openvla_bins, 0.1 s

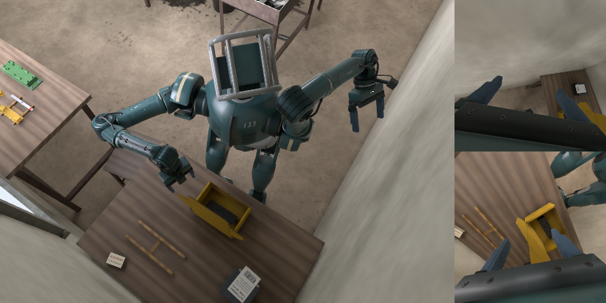R -173 116 1227, 11 47 88, 79 -58 21, 84. L 471 -101 1074, 26 87 43, -84 42 -35, 110. Base. Camera 2227, -2 -43 -90

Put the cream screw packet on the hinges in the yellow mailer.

110 140 130 126 129 137 203 128 128 128 128 128 128 255 128 128 128
